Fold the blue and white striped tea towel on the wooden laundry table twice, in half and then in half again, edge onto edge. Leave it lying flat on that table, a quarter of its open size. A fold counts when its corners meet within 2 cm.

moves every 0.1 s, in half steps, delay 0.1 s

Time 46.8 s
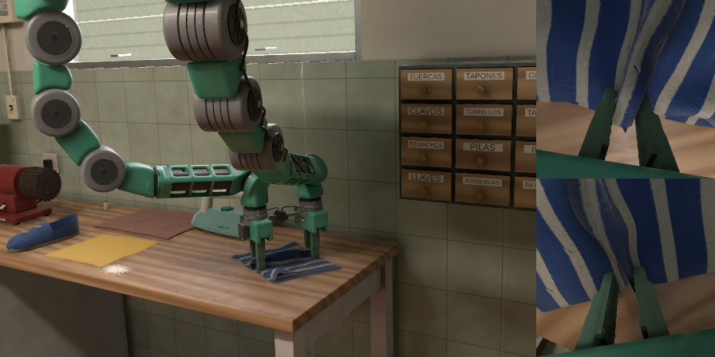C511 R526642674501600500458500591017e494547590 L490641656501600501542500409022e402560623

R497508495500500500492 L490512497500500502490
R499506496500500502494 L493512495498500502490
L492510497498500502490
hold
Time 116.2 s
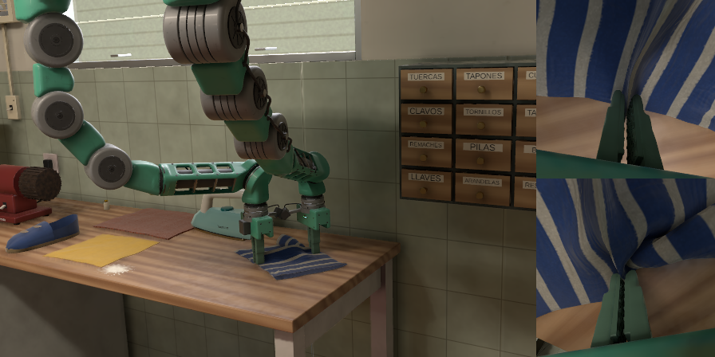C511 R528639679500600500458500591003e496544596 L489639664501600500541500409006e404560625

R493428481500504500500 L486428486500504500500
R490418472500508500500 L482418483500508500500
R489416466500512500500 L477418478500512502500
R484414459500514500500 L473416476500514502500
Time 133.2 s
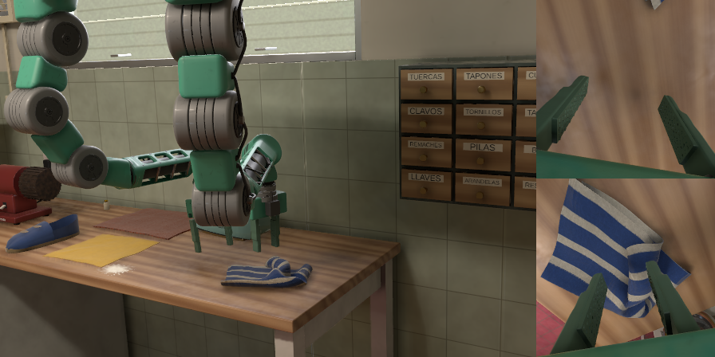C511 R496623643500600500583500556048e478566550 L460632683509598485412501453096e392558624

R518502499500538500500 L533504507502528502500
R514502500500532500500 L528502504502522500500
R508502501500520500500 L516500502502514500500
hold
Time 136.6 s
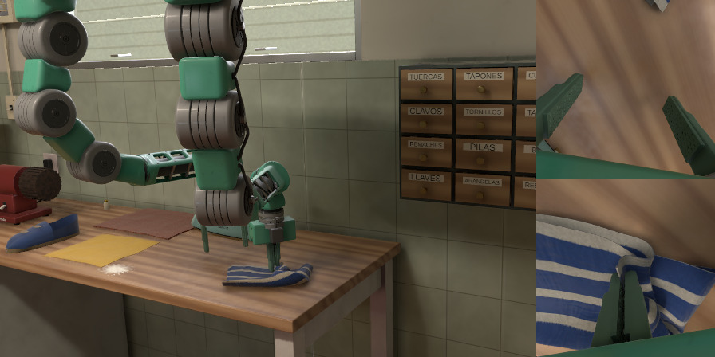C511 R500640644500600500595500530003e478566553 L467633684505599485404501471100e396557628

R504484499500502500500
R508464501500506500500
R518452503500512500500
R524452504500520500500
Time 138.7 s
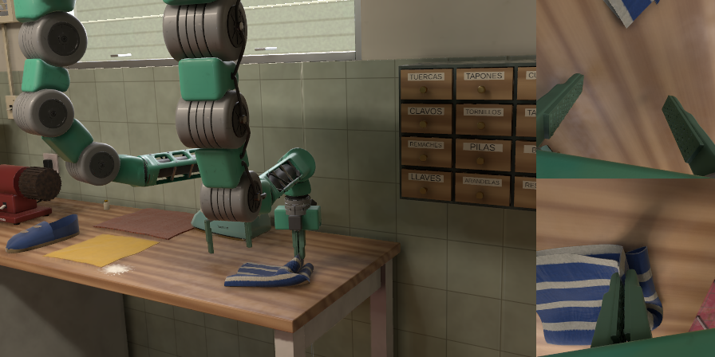C511 R516633645501600500597499478003e482565557 L472632678503600491407500463092e396558625

L550498437516480504460
L543516442510482503467
L534536451506486503500
L521544469
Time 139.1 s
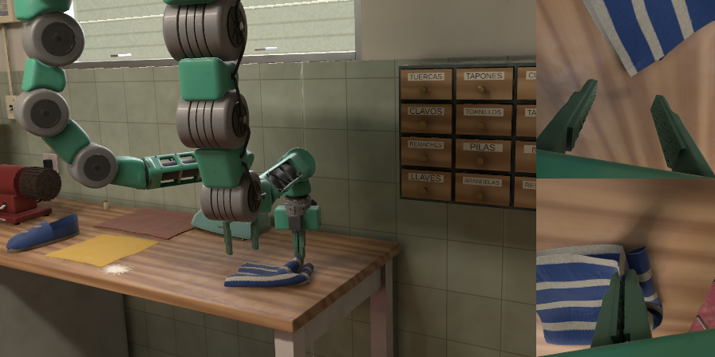C511 R516633645501600500597499478003e482565557 L480633666500600500412500452056e397558623

L513538484500496500500
L505530495
L500524498
hold
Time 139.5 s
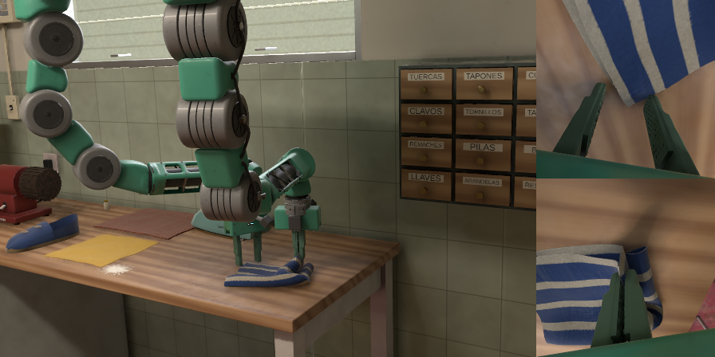C511 R516633645501600500598499478003e482565557 L483640663500600500414500450046e399559623

hold
hold
L498510502500500500460
L498512502500500498460
L498512500502500498460
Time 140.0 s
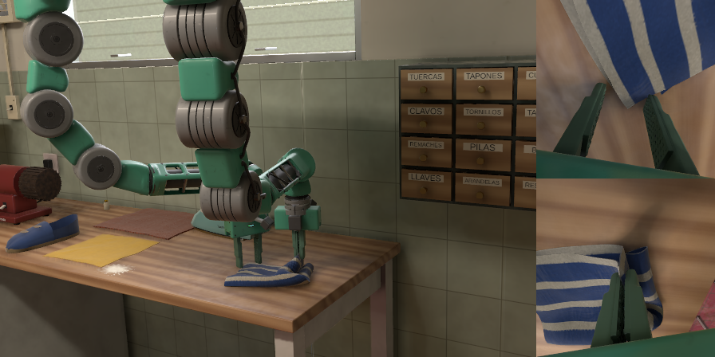C511 R516633645501600500598499478003e482565557 L483640663500600499413500450046e399559624

L496512499502500500460
L496510497502500500490
L500508500502500500490
L500506498502500498490
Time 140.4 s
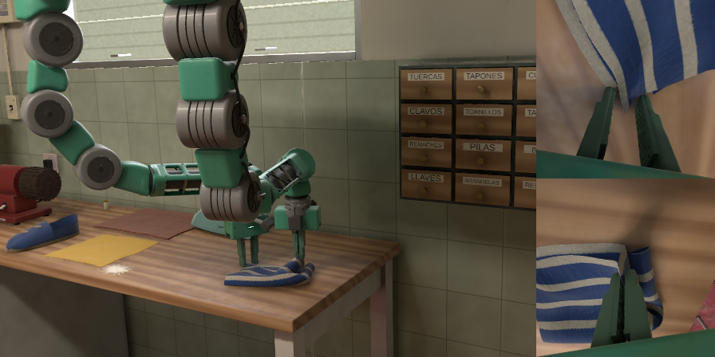C511 R516633645501600500597499478003e482565557 L483642663500600500414500450016e399559623

L500504498500500500494
L501504496
L499506496500500500494
hold
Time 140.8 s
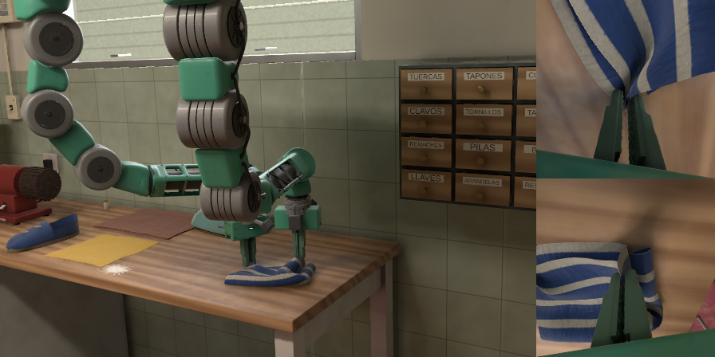C511 R516633645501600500598499478003e482565557 L483642663500600500414500450003e399559623

L500502498500500500500
hold
hold
hold
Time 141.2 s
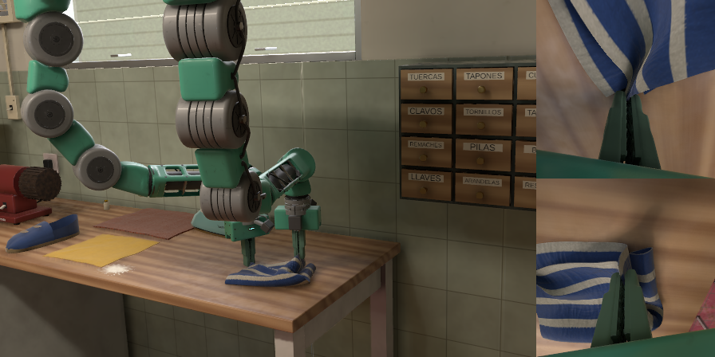C511 R516633645501600500598499478003e482565557 L483642663500600500414500450003e399559623

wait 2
R506500499 L504496499
R512502498 L512490500
R519502497 L522488501
R521502495 L530492505
R519502497 L526502504
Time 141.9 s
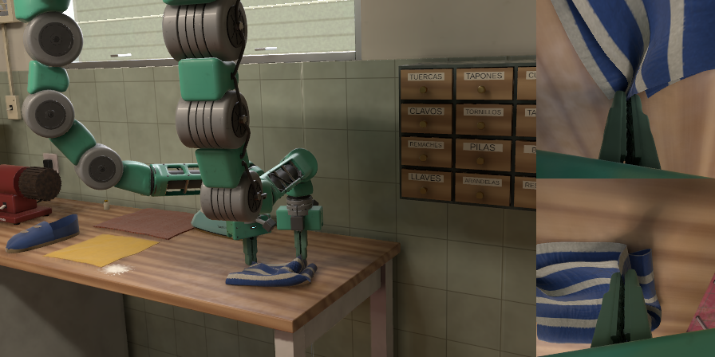C511 R519633644501600500598499478003e482565557 L486641663500600500414500450003e402559624

R514502498 L518508503
L508514501
L502514500
L503510507
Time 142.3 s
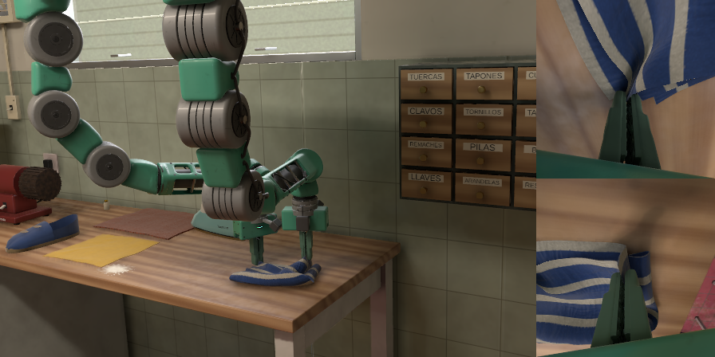C511 R521633644500600500598500478003e483565558 L489642663500600500414500450003e404558625

L502508512
L503508519
L503506519
L500500514
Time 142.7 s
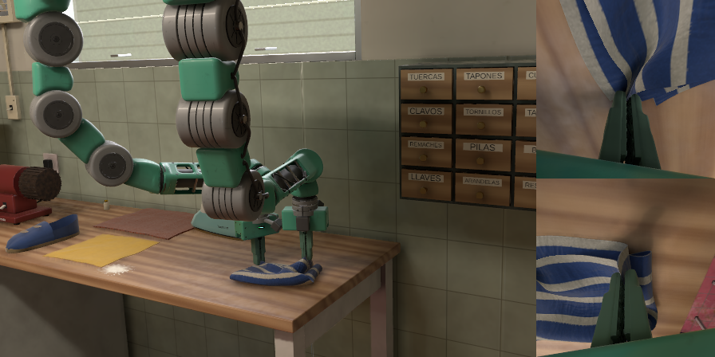C511 R521633644501600500598499478003e483565558 L490642665501600500414500450003e406558627

L497494506
L498494502
hold
hold
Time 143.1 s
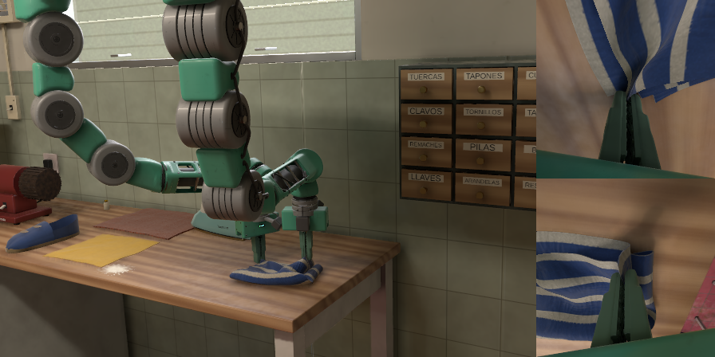C511 R521633644501600500598499478003e483565558 L490642667500600500414500450003e406558627

hold
hold
R505500497500502500500 L497480491500504500500
R509500495500506500500 L494460483500506500500
R513500494500508500500 L489452468500508500500
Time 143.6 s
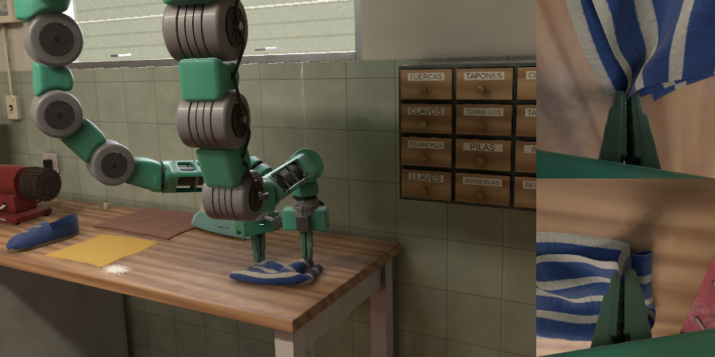C511 R522633644500600500597500477003e483565557 L490638665501600500413501451003e405558626

R513500496500508500500 L482460457500508500500
R515504496500506500500 L478474448500510500500
R515510496500508500500 L477486450500510500500
R516516498500508498500 L485514478500510502500
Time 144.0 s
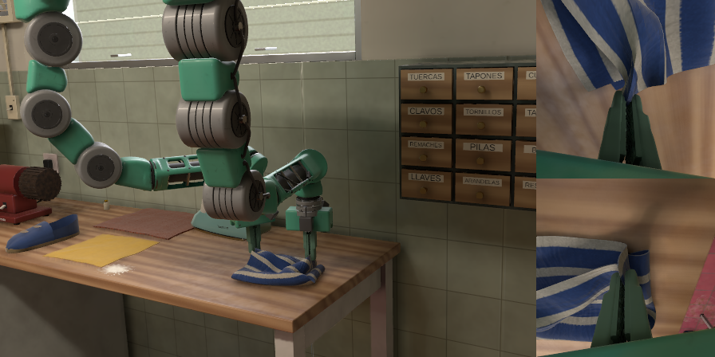C511 R524634643499600500596500472003e483565558 L486632657501600500410501456005e398558622

R516518498500508498500 L495534509500508502500
R512516500500506498500 L504540527500506502500
R510514500 L504532525
hold
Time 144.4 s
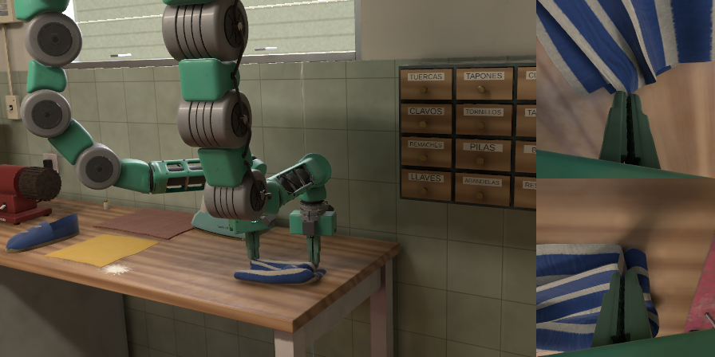C511 R526637643500600500595500468003e484565558 L487638659501600500408501460003e400559623

hold
hold
hold
R503502496500502498519 L495508503500500502519
R505500497 L495512503
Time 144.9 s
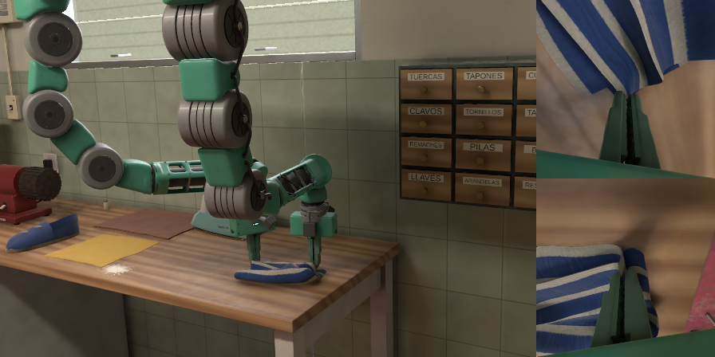C511 R526637643500600500595500468003e484565558 L487638660501600500408501460003e401559623

R505498497 L495510503
R507494497498498500500 L496500501
R503476496498492500500 L498474500500500500500
R500456498500484500500 L500448498
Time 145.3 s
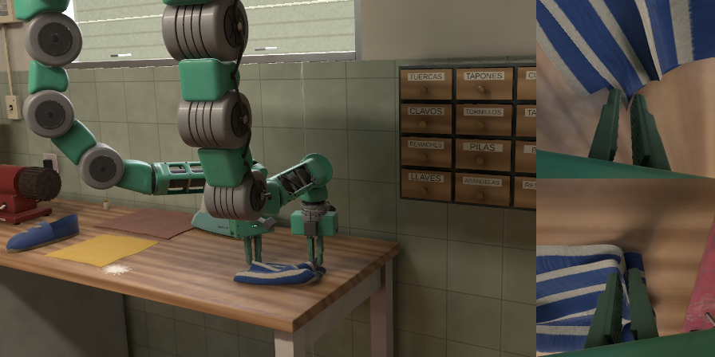C511 R527635642500600500595500469018e484565558 L486638660500600500408500460021e400559623

R499438494500474500500 L499430494
R498436488500466500500 L494428489500496500500
R497450481500462500500 L494446487500488500500
R495470479500460500500 L492470485500482502500
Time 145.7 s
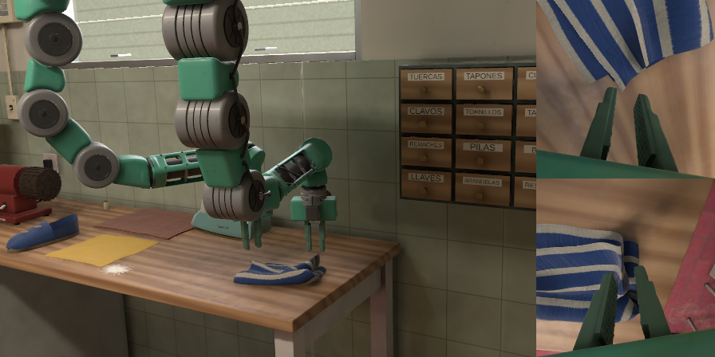C511 R526624641500600501599500489022e483565556 L486625658501600500409501458022e398558622

R494486475498460500500 L493488483500478502500
R496490473498458500500 L493492481500476500500
R494494471500458500500 L491496480500476500500
R493496469500458500500 L489498478500476500500
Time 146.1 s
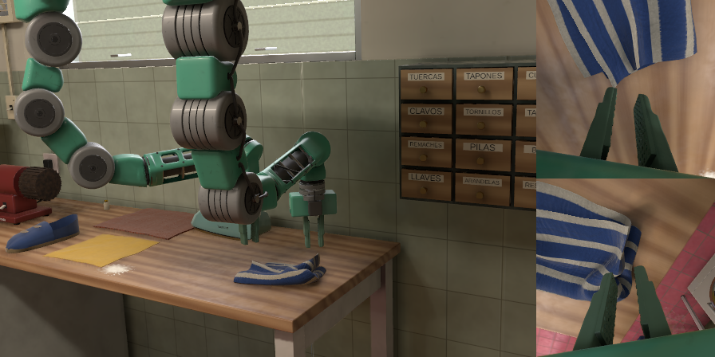C511 R525622636500600500599500516022e481565552 L484624655501600500417501445022e395558621

R490498470500460500500 L489498476500476500500
R490500470498460500500 L487500476500476500500
R490500472500460500500 L489500478500476500500
R490500472500458500500 L491502478500476500500
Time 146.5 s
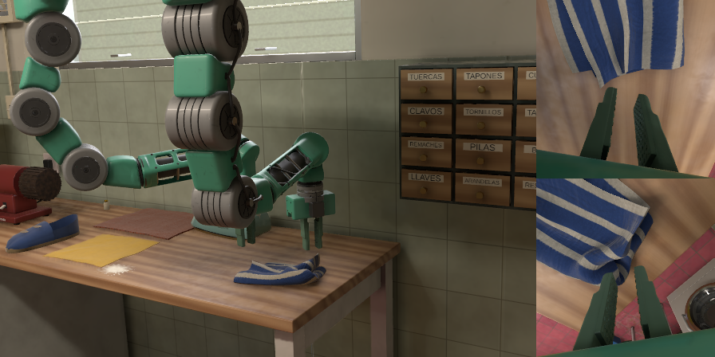C511 R524621630500600500591500541022e478565547 L482624651501600500426501433022e392558619

R488502472500458500500 L491502478500476500500
R488504472500458500500 L491504478498476500500
R488504474500460500500 L491504480498476500500
R488504474500460500500 L491504480500476500500
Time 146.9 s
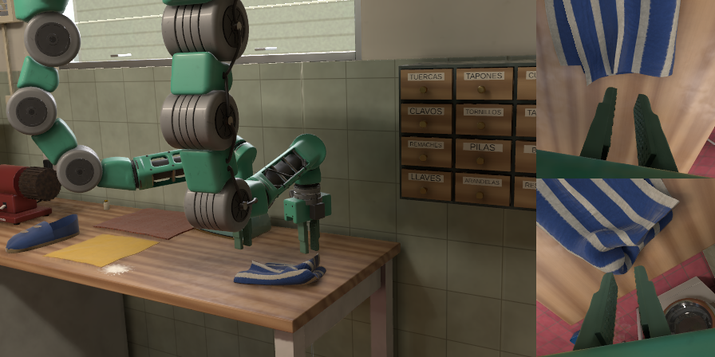C511 R521622625500600501577499564022e476565542 L480624647501600500438500422022e390559618

R487504476500460500500 L491504480500476502500
R487504476500460500500 L491504478500476500500
R489504478498464500500 L493504483500478500500
R491502482500470500500 L492504485500482500500
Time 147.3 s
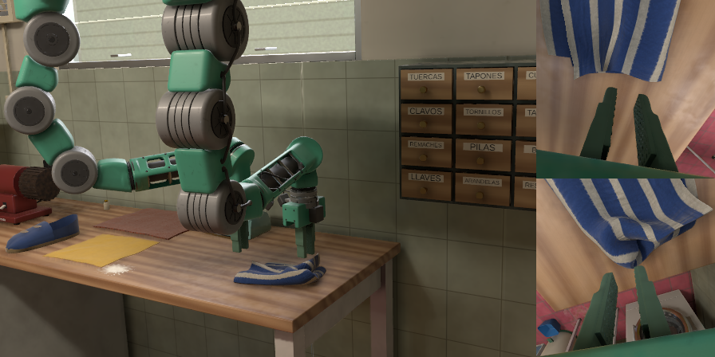C511 R519623620500600501558499582022e473565537 L479625643501600500451500413022e387559617

R494504489500482500500 L497502491
R499502496500492500500 L499500496500496500500
hold
R500500500 L500500500
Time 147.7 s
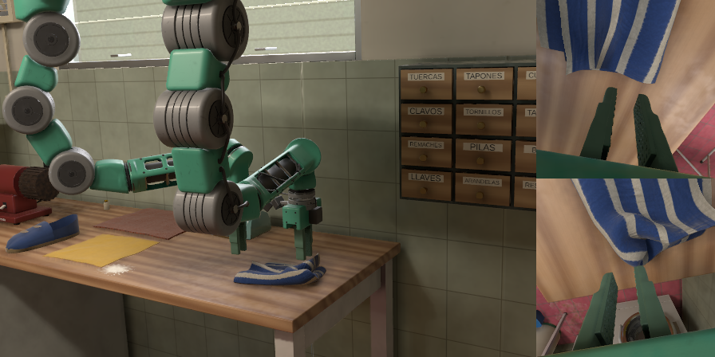C511 R518623619500600500551500586022e473565536 L478625642500600500455501411022e386560617

hold
R502500502500506500518 L502500502500500500510
R504498511500516500500 L505500509
R507498517500528500500 L506500513500498500500
R509496524500536500500 L507500517
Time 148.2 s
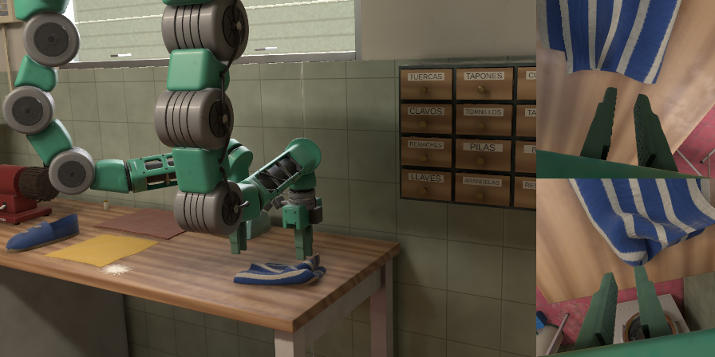C511 R519623620500600500556500583022e473565538 L479625642500600500455501411022e387560617

R508496526500540500500 L507500517500498500500
R510496528500542500500 L509500520500498500500
R510494528500540500500 L509500520
R510496528500542500500 L509500520500498500500
